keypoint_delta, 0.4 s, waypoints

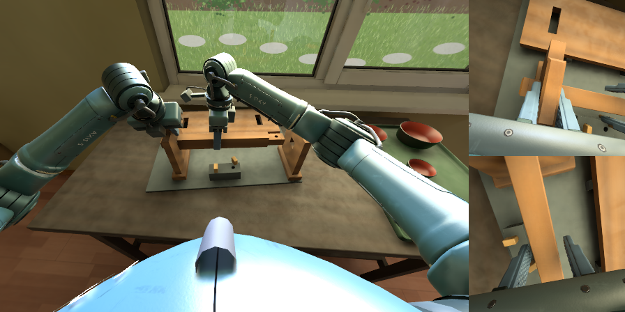R -54 366 407, -11 99 -1, -7 0 100, 48. L -184 323 394, -1 87 50, 100 -3 7, 20. Base. Camera 478, 0 73 68, 100 0 0

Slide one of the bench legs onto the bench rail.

R505463500 L499498499483499500522499502 B500500500
